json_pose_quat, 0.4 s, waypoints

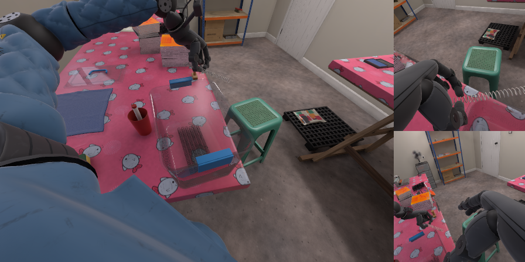R 429 -12 478, -3 73 -68, 100 6 2, 96, tips 17 -13 122, 29 106 124, 6 107 125, -18 107 121. L 587 305 211, -15 -37 -92, -97 -14 21, 1, tips 17 -31 108, 25 -54 110, 6 -45 64, -14 -43 57. Camera 180 44 469, 51 36 -78, 57 -82 0
{"right": {"position": [0.429, -0.012, 0.478], "rotation": [0.286, -0.626, -0.669, -0.279], "gripper": 0.096, "thumb": [0.017, -0.013, 0.122], "index": [0.029, 0.106, 0.124], "middle": [0.006, 0.107, 0.125], "ring": [-0.018, 0.107, 0.121]}, "left": {"position": [0.587, 0.305, 0.211], "rotation": [0.191, 0.751, -0.629, 0.063], "gripper": 0.001, "thumb": [0.017, -0.031, 0.108], "index": [0.025, -0.054, 0.110], "middle": [0.006, -0.045, 0.064], "ring": [-0.014, -0.043, 0.057]}}

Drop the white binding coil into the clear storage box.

{"right": {"position": [0.430, -0.012, 0.478], "rotation": [0.285, -0.626, -0.669, -0.279]}, "left": {"position": [0.451, 0.241, 0.220], "rotation": [0.227, 0.623, -0.743, -0.094], "gripper": 0.000, "thumb": [0.018, -0.040, 0.104], "index": [0.024, -0.047, 0.105]}}
